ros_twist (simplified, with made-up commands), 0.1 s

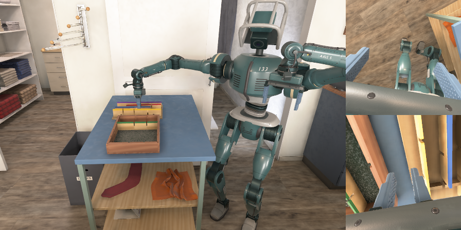R 357 -613 104, 1 1 -100, -76 -65 -1, 26. L 356 216 324, 0 0 -100, 0 -100 0, 110. Base. Camera 1282 389 650, -72 -56 -41, -62 79 1

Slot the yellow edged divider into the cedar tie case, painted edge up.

right_twist: {linear: {x: -0.074, y: -0.080, z: -0.027}, angular: {x: 0.00, y: 0.00, z: 0.00}}
right_gripper: {position: 0.026}
left_twist: {linear: {x: 0.000, y: 0.000, z: 0.000}, angular: {x: 0.00, y: 0.00, z: 0.00}}
left_gripper: {position: 0.110}
cmd_vel: {linear: {x: 0.000, y: 0.000}, angular: {z: 0.00}}
